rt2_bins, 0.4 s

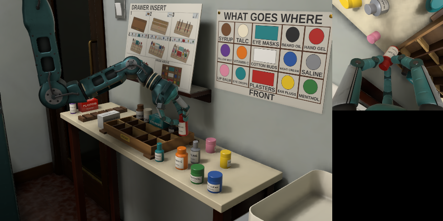R 489 -119 938, 52 -2 -85, -35 90 -24, 23, tips 0 -20 152, 16 9 151, -18 10 152. Base. Camera -54 -1131 1335, 41 86 -31, 90 -44 -1

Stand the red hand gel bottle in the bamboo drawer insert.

0 132 156 126 129 122 123 241 128 127 128 130 129 129 126 128 129 128 128 128
